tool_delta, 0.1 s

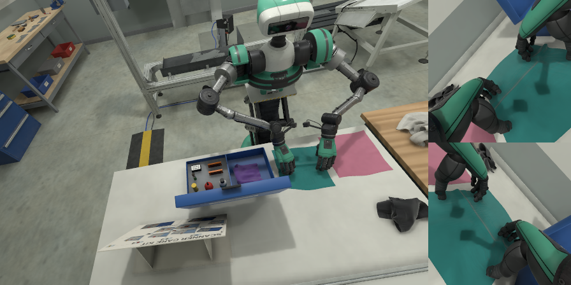R 235 907 527, -1 100 -1, 42 -1 -91, 76, tips 15 1 125, 21 89 125, 4 94 125, -13 89 122, -27 88 110. L 399 906 534, 0 100 -1, 22 1 97, 69, tips 15 -7 125, 21 -88 126, 4 -93 125, -13 -87 121, -28 -88 109. Base. Camera 1781, -11 78 61, 99 14 0

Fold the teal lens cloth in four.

R500500501500500500480t501515500i500492500m500495500r500497500l499501499 L500500501500500500484t501490499i500504500m500506500r500502500l500501500 B500500500
